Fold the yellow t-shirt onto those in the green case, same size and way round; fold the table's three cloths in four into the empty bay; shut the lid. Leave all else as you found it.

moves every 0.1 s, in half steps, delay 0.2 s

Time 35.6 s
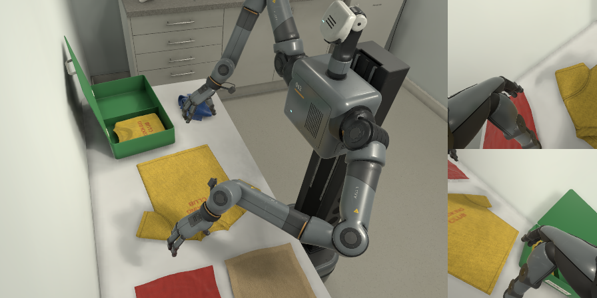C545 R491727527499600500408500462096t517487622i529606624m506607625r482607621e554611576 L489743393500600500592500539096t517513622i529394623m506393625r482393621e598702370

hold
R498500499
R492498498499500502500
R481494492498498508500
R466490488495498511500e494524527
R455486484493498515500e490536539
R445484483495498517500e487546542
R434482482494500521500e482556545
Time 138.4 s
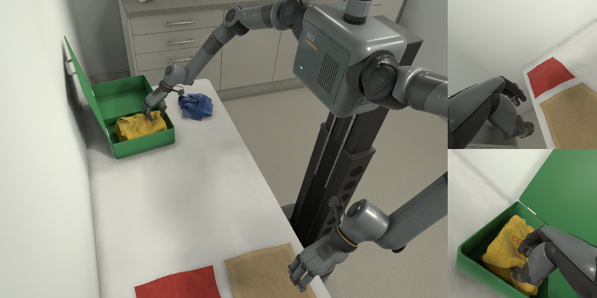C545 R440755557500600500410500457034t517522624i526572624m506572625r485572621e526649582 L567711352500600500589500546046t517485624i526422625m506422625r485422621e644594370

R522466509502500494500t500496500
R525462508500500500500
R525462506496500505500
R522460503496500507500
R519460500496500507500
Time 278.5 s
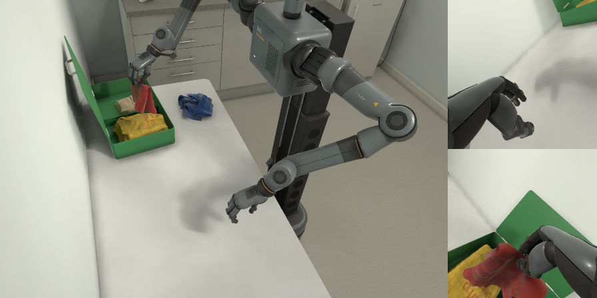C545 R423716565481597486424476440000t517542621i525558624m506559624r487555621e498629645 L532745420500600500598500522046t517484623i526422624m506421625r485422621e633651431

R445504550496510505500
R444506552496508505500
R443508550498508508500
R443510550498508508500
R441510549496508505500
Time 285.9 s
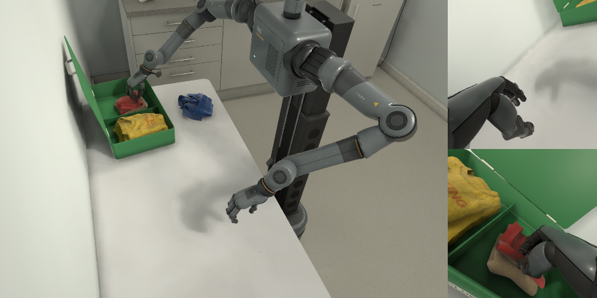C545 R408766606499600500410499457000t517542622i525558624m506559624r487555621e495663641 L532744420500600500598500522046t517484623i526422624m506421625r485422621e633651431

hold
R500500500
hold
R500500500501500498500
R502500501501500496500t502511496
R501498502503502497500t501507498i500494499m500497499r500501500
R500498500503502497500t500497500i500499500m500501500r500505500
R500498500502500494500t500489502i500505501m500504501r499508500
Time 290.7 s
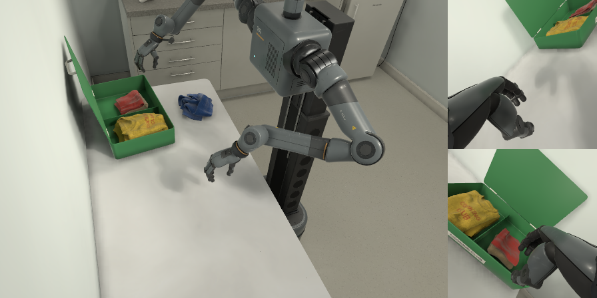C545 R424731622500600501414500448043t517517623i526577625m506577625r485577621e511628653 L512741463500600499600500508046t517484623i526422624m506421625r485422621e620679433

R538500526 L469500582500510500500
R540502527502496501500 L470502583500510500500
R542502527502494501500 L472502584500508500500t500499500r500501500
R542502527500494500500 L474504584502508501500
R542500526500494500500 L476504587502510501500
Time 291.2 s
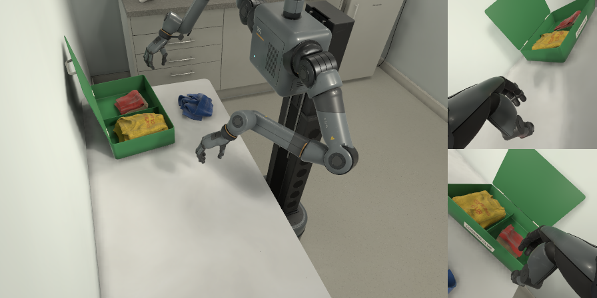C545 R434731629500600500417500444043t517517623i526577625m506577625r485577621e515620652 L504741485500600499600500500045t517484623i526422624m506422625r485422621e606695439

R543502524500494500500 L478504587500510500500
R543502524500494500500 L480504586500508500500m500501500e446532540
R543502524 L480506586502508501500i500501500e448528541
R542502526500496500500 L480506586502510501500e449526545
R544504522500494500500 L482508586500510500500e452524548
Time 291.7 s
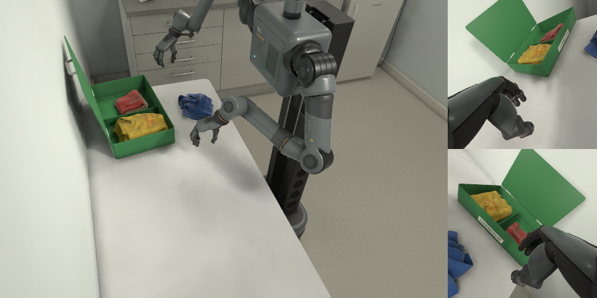C545 R446731636500600500420500440043t517517623i526577625m506577625r485577621e519614651 L497742508500600499600500492045t517484623i526422624m506423625r485422621e591707450

R543502524501494498500 L484508587499508502500e451520550
R542502521501494498500 L483508585500508500500e453516551
R540502521 L483508585502508501500e455512553
R538504520498496499500 L484510587502508501500
R538504520 L484512587502508501500
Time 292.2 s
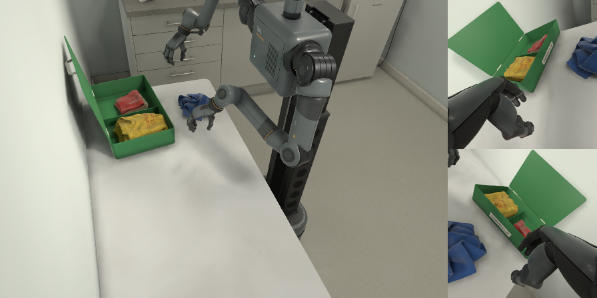C545 R457732642500600501423500436043t517517623i526577625m506577625r485577621e522610650 L492744531500600499599500484044t517484623i526423624m506423625r485422621e578713463

R537504522500496500500 L486514586500508500500
R538504520 L489516583500508500500
R535504517500498500500 L489518576502506501500
R529502513500498500500 L490516566502506501500
R522502509 L496512549
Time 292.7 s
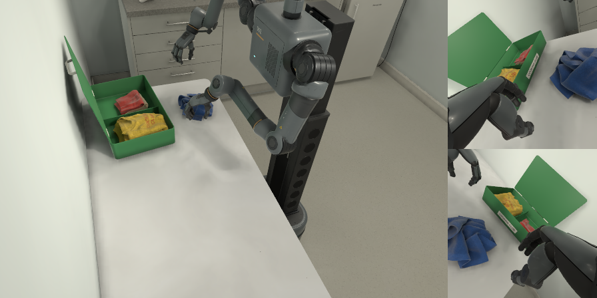C545 R467733648500600500425500434043t517517623i526577625m506577625r485577621e523608649 L488748555500600499597499477044t517484623i526423624m506423625r485422621e567714479

R515500507 L498508533
R508500502 L499504516
hold
L500500500499502502500
hold
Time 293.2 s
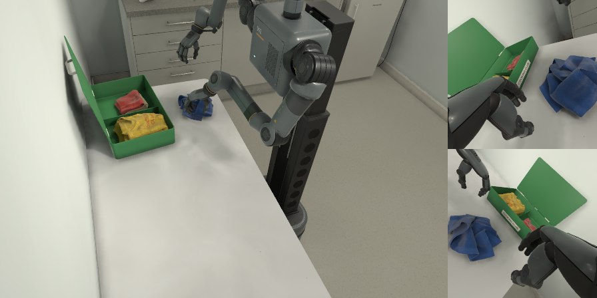C545 R473733650499600500426500433043t517517623i526577625m506577625r485577621e524607649 L487751567500600500597500474044t517484623i526423624m506423625r485422621e563713487

Le490496491
Le468488474
Le447480461
L499500498e438472458
L499500498501500498500e435466459
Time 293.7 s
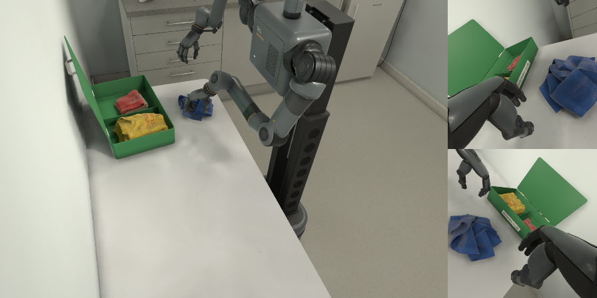C545 R473733650500600500426500433043t517517623i526577625m506577625r485577621e524607649 L487751567499600499596500473044t517484623i526423624m506423625r485422621e560712485

Le434462463
L501500498e435456467
Le437452474
Le437448479
L499502502e445452487
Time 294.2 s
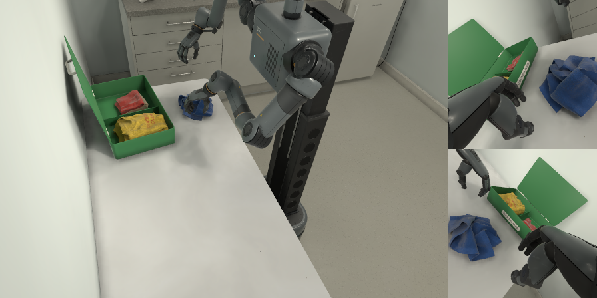C545 R473733650500600500426500433043t517517623i526577625m506577625r485577621e524607649 L487751567500600500596500473044t517484623i526423624m506423625r485423621e543703475

L498504508e468472501
L494508513e490492514
L493514523e497502524
L489520528
L488526532501500502500
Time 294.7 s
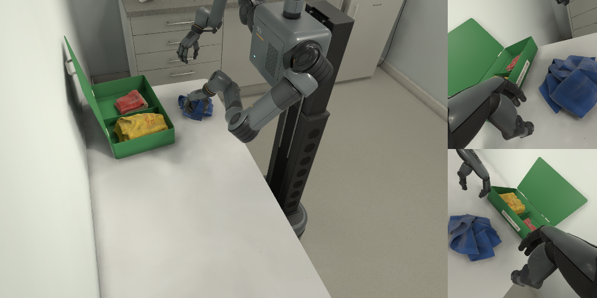C545 R472733650500600500426500433043t517517623i526577625m506577625r485577621e524607649 L486752568500600500596500473044t517484623i526423624m506423625r485423621e532694473

L488532534
L489534530
L491534529
L492536527
L493538523
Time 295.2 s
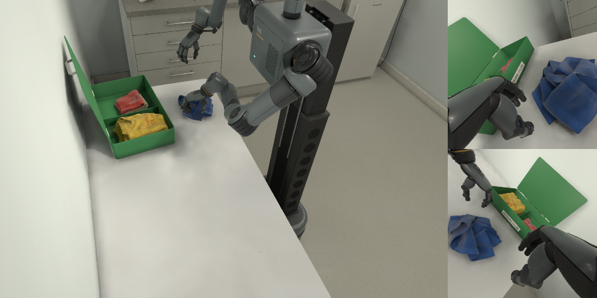C545 R473733650500600500426500433043t517517623i526577625m506577625r485577621e524607649 L483760576499600500596501473044t517484623i526423624m506423625r485423621e532696483

L494536519
L498530514e504502526
L499524510e501498517
L498516506
hold
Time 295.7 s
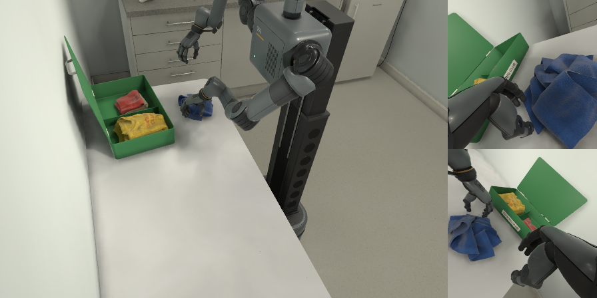C545 R473733650500600500426500433043t517517623i526577625m506577625r485577621e524607649 L481769582499600500596501473044t517484623i526423624m506423625r485423621e534697492

hold
hold
hold
L500502500
hold
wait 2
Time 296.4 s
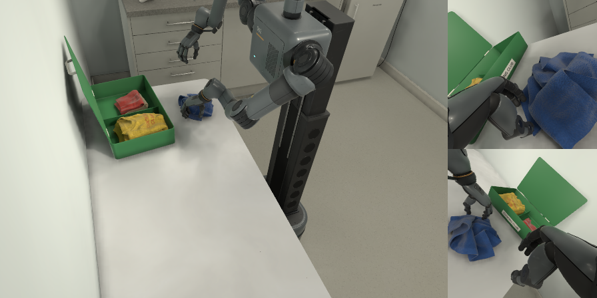C545 R473733650500600500426500433043t517517623i526577625m506577625r485577621e524607649 L481771583499600500596501473044t517484623i526423624m506423625r485423621e534697494

L499502502499506502500
L499504504499514502500
L499508504502514501500
L499510504502512501500
L499510502500506500500
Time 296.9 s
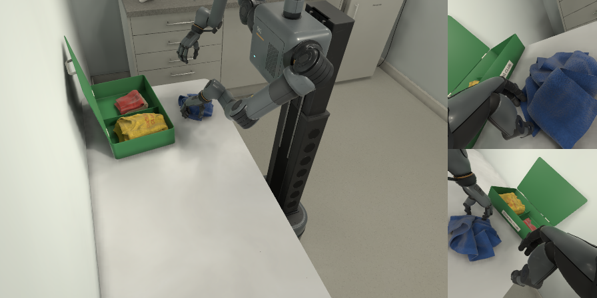C545 R473733650500600500426500433043t517517623i526577625m506577625r485577621e524607649 L481772584498600500594502467044t517484623i526423624m506423625r485423621e534697494

L499508502
hold
L500504500
hold
hold
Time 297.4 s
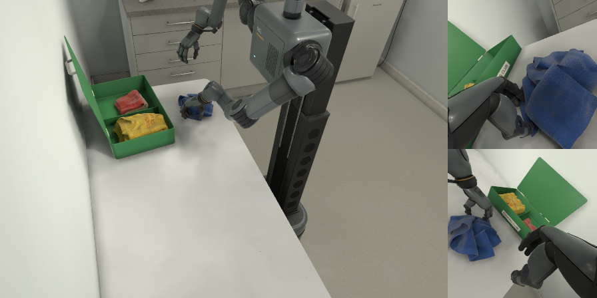C545 R473733650500600500426500433043t517517623i526577625m506577625r485577621e524607649 L480774584498600500593502464044t516484623i526423624m506423625r485423621e534697494

Lt501497500i500502500m500502500r500503500
Lt501496500r501507500
Lt501488498i500506499m500503499
Lt501482497i499510499m500505499
Lt501483497i499510499m500506499r500503500
L501502498t501488498i499508499m500506499r500504500
Lt501492498i499507499m500506499r500505500
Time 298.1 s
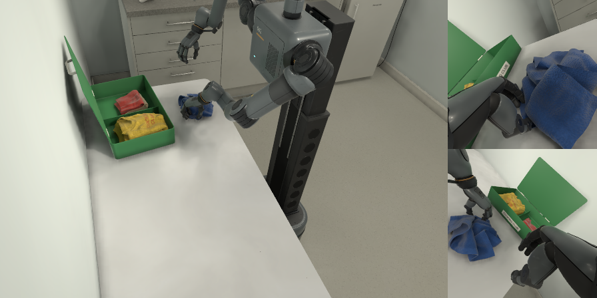C545 R473733650500600500426500433043t517517623i526577625m506577625r485577621e524607649 L480774584498600500593502464028t517473622i526429624m506427624r485429621e534697495

Lt500494499i500506499m500505500r500505500
L501500498i500505499m500505500r500505500
Lt500495499i500505499m500505500r500504500
L499500498t500497500r500504500
Lt500497499m500503499r500503500
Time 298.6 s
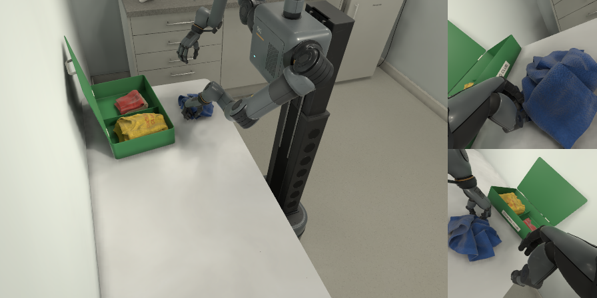C545 R473733650500600500426500433043t517517623i526577625m506577625r485577621e524607649 L480774584498600501593502464006t518460620i525439623m506435623r486436621e534697494

Lt500494498i500505499m500504499r500503500
hold
Li500506499r500502500
L501502498t501494498m500502500r500502500
Lt501493498i499506498m500503500
Li499506498r500502500
Lt501492498i499507498m500503499
hold
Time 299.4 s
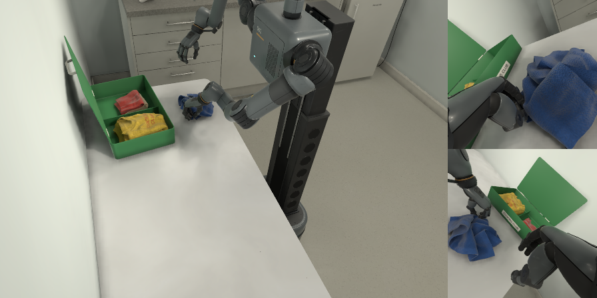C545 R473733650500600500426500433043t517517623i526577625m506577625r485577621e524607649 L480774584498600501593502464000t518458620i525441623m506442623r487443621e534697494

L499502498t501492497i499508498m500503499r500501500
Lt501492497m500504499r500502500
R500500500 Lt501491497i499509497
hold
Lm500503499r500501500
hold
Li499509497
Lt501490496m500503499
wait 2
L500498494m500503499
L498494487499496498500
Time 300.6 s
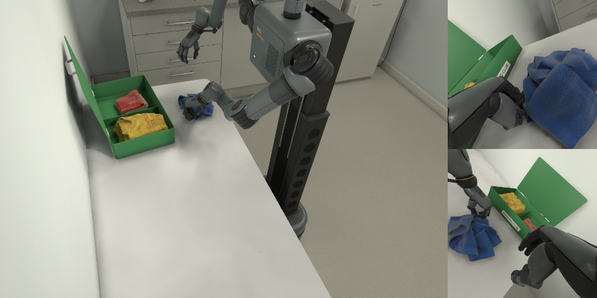C545 R473733650500600500426500433043t517517623i526577625m506577625r485577621e524607649 L480774584498600501593502464000t517457621i525442624m506444623r487446621e534697494

L494488477499494498500r500501500
L495484469501492498500i499509497
L498484460500492500500m500502499
L499486454500492500500e496496457
L501488450500490500500i499510497e498496453
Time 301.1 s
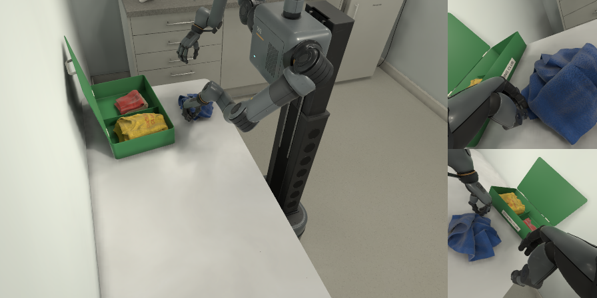C545 R473733650500600500426500433043t517517623i526577625m506577625r485577621e524607649 L479771578499600500595501468000t517457621i524442624m506446623r487447621e533697489

L501490448500490500500
L504490447498490499500
L505490449498490499500t502490497m500502500r500501500
L505492449500490500500
L505492449501488498500i499510496
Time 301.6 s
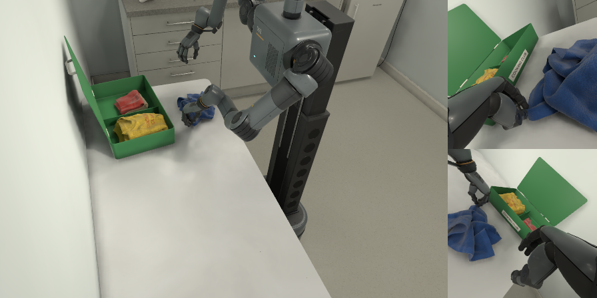C545 R473733650500600500426500433043t517517623i526577625m506577625r485577621e524607649 L480768564499600500597501476000t516456621i524443624m506447622r487447621e534696477

L504492453500488500500t503490496i499511496m500502500r500501500e507496462
L505492462500492500500t503489496
L505494470500494500500m500502499r500501500
L502496480i499512496r500501500
L501498490498498499500m500502499r500501500
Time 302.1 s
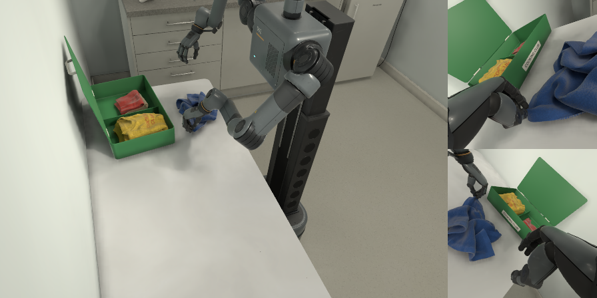C545 R473733650500600500426500433043t517517623i526577625m506577625r485577621e524607649 L481766552499600500599501485000t516456621i524442625m506448623r487449621e536696466

hold
Lr500501500
Lt503488495
hold
L502500494
L507500485500498500500
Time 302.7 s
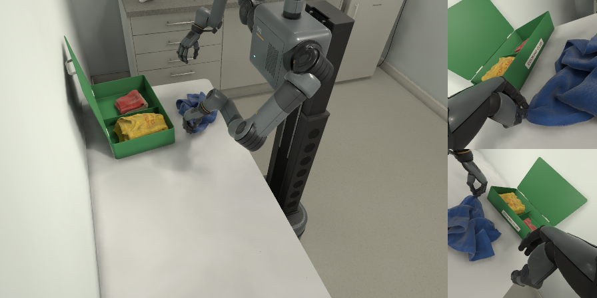C545 R473733650500600500426500433043t517517623i526577625m506577625r485577621e524607649 L481766551499600500599500487000t516456621i524443625m506449623r487450621e537696464

L510500474
L514500462500496500500
L517502451e519492458
L520502441500496500500e522488450
L522500436500494500500e527488446
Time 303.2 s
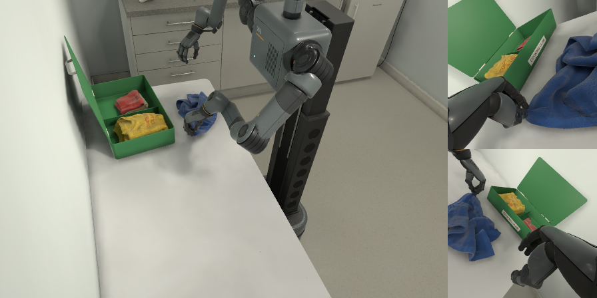C545 R473733650500600500426500433043t517517623i526577625m506577625r485577621e524607649 L483765545499600500599501489000t516456621i524443625m506449623r487450621e540696460

L522500436501494498500e529488446
L520500435500494500500e530486449
L518500434500496500500e532482451
L517500436500496500500e533480454
L517500436500494500500e532480456
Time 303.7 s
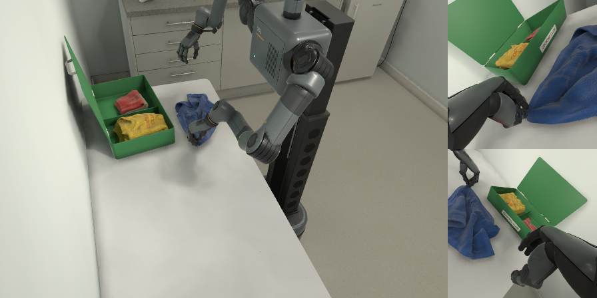C545 R473733650500600500426500433043t517517623i526577625m506577625r485577621e524607649 L488766529499600500600501493000t516456621i524443625m506449623r487450621e547693446

L519502437e534480458
L517500436500496500500e536476459
L516500434500494500500e534474462
L515500436501494498500
L515502436501494498500
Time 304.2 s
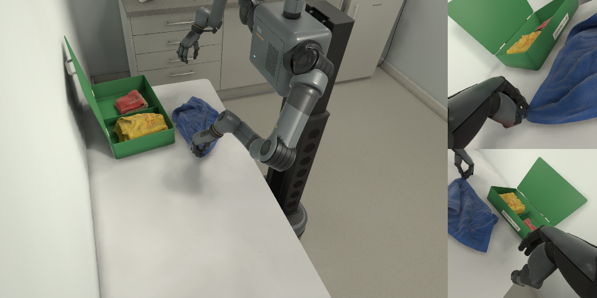C545 R473733650500600500426500433043t517517623i526577625m506577625r485577621e524607649 L493766512499600500600501497000t516456621i524443625m506449623r487450621e556687434

L514500433498494499500
L514500433498494499500
L512500435500496500500e532468472
L512502435500496500500e529466473
L510500434500494500500e530466476
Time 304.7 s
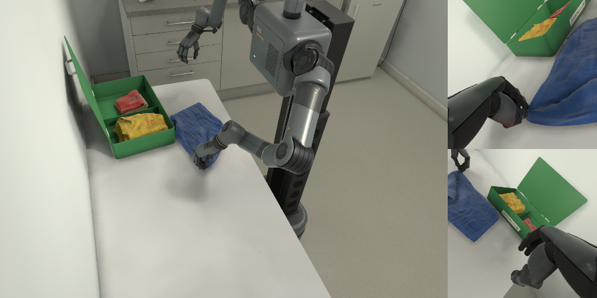C545 R473733650500600500426500433043t517517623i526577625m506577625r485577621e524607649 L497766494500600500600500503000t516455621i524443625m506449623r487450621e566680425

L510500432500494500500e534468479
L510500434500494500500e531468480
L510500434500494500500
L508500433500494500500
L510500432500496500500
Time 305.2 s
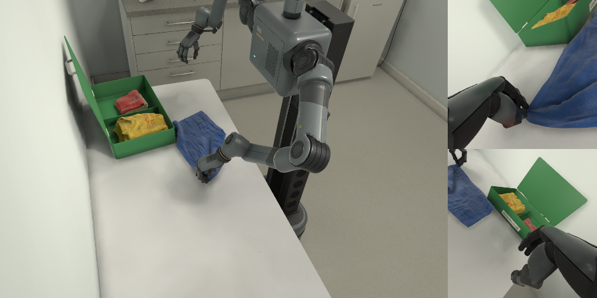C545 R473733650500600500426500433043t517517623i526577625m506577625r485577621e524607649 L500766476500600500600500508000t516455621i524443625m506449623r487450621e574671419

L510500434500496500500
L510500434500496500500
L510500434500496500500e521470492
L510500434e519472493
L508500433500496500500e520478496
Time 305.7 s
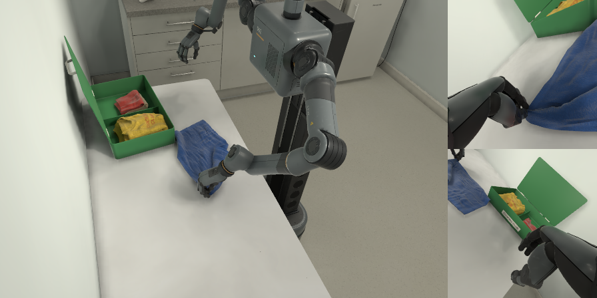C545 R473733650500600500426500433043t517517623i526577625m506577625r485577621e524607649 L502766459499600500599501512000t516455621i524443625m506449623r487450621e583664416

L510502434e520478496
L510500432500496500500
L510500434
L508500433500498500500
L508500433500498500500
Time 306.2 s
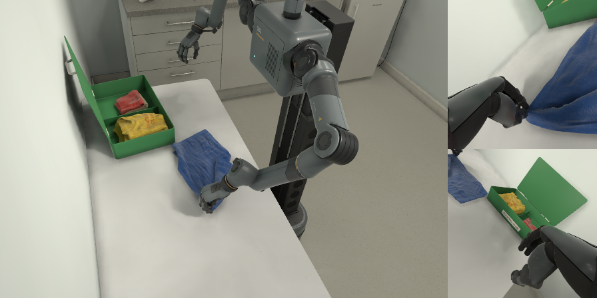C545 R473733650500600500426500433043t517517623i526577625m506577625r485577621e524607649 L505766441500600500599500515000t516455621i524443625m506449623r487450621e588657414

L508500433500496500500
L507500437
L505500443
L506500454500498500500
L504500466
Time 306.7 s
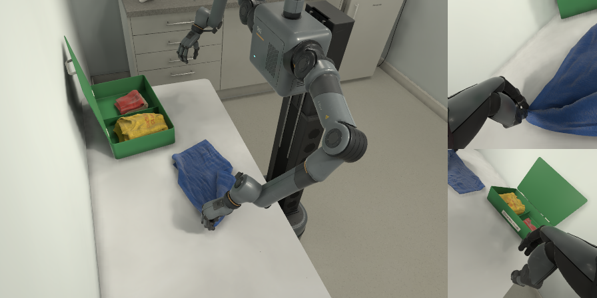C545 R473733650500600500426500433043t517517623i526577625m506577625r485577621e524607649 L507766423500600500599500517000t516455621i524443625m506449623r487450621e592655414

L502500480
hold
hold
hold
hold
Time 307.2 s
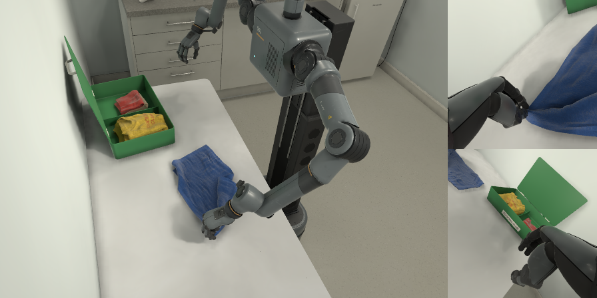C545 R473733650500600500426500433043t517517623i526577625m506577625r485577621e524607649 L508766415500600500598500518000t516455621i524443625m506449623r487450621e594655415

hold
L501502498
L499506496
L497512495
L495516494
L496518493
L497520491
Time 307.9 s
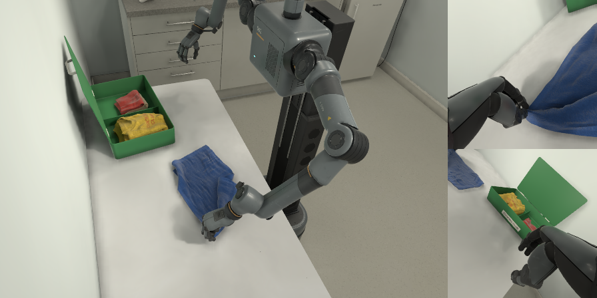C545 R473733650500600500426500433043t517517623i526577625m506577625r485577621e524607649 L507768415500600500598500518000t516455621i524443625m506449623r487450621e594657415

L495520490
L494518492
L497514497
L497508497
hold
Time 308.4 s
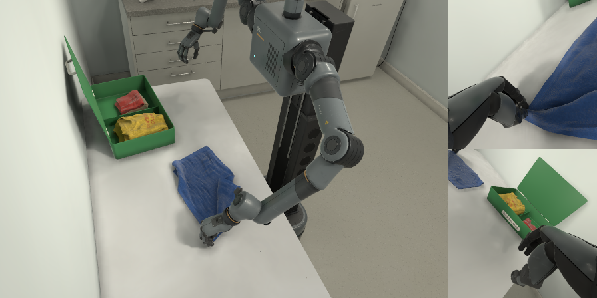C545 R473733650500600500426500433043t517517623i526577625m506577625r485577621e524607649 L506773412500600500598500518000t516455621i524443625m506449623r487450621e593662416

hold
L501502498
hold
hold
hold
hold
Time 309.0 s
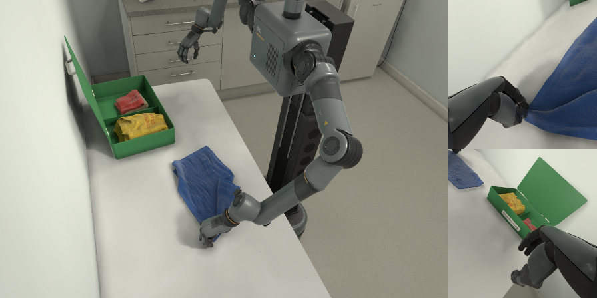C545 R473733650500600500426500433043t517517623i526577625m506577625r485577621e524607649 L506773412500600500598500518000t516455621i524444625m506449623r487450621e593664416

Lt503491496i499510496r500499500
Lt502498500i500506498m500498501r500496500
Lt501506502i500500499m500494502r499493500
Lt501509502i500498499m500494501r499493500
Lt500509502i500497500
Lt500505501m500498500
Lt500504500i500497500m500497500r500496500
hold
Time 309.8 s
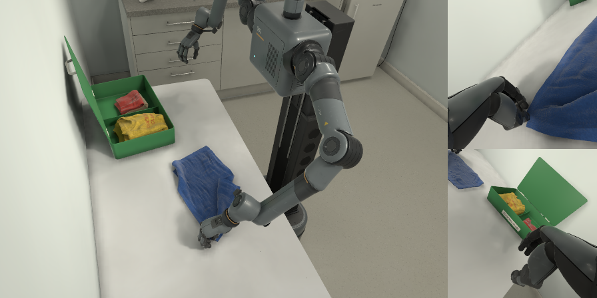C545 R473733650500600500426500433043t517517623i526577625m506577625r485577621e524607649 L506774412500600500598500518005t517464624i524442624m506443624r486443621e593664417

Li500498500
hold
L500498500t500503500i500497500m500497500r500497500
hold
hold
hold
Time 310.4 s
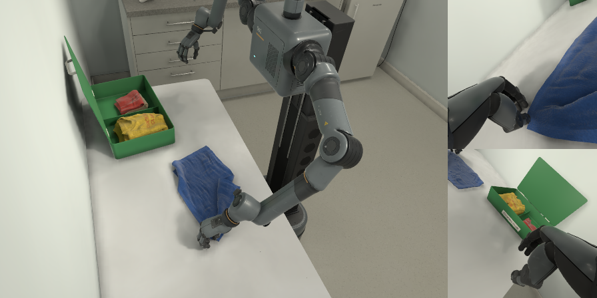C545 R473733650500600500426500433043t517517623i526577625m506577625r485577621e524607649 L506773412500600500598500518012t517467623i525439624m506439624r486438621e593664416

L500498500t500503500i500497500m500497500r500497500
hold
L500496500500498500500t500505500i500495500m500495500r500495500
L502494501499496502500t500504500
L501488502t500505500i500495500m500495500r500495500
